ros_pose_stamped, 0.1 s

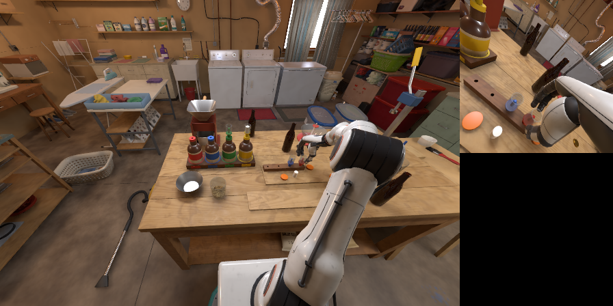R 683 -334 112, 0 0 -100, 99 12 0, 46, tips 22 33 177, 34 100 178, 9 100 178, -14 57 94, -30 56 85. Base. Camera 26 150 748, 75 -4 -66, -5 -100 0
pose: {position: {x: 0.6830, y: -0.3335, z: 0.1122}, orientation: {x: 0.663, y: 0.748, z: 0.001, w: 0.002}}
gripper: {position: 0.0457}
thumb: {thumb_x: 0.0216, thumb_y: 0.0326, thumb_z: 0.1767}
index: {index_x: 0.0338, index_y: 0.0996, index_z: 0.1783}
middle: {middle_x: 0.0091, middle_y: 0.0995, middle_z: 0.1780}
ring: {ring_x: -0.0140, ring_y: 0.0568, ring_z: 0.0937}
little: {little_x: -0.0304, little_y: 0.0556, little_z: 0.0846}
base: {forward: 0.0000, left: 0.0000, turn_left: 0.000}

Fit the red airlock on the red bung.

pose: {position: {x: 0.6827, y: -0.3334, z: 0.1096}, orientation: {x: 0.663, y: 0.748, z: 0.000, w: 0.003}}
gripper: {position: 0.0239}
thumb: {thumb_x: 0.0216, thumb_y: 0.0445, thumb_z: 0.1767}
index: {index_x: 0.0338, index_y: 0.0872, index_z: 0.1783}
middle: {middle_x: 0.0090, middle_y: 0.0872, middle_z: 0.1780}
ring: {ring_x: -0.0140, ring_y: 0.0568, ring_z: 0.0938}
little: {little_x: -0.0302, little_y: 0.0556, little_z: 0.0846}
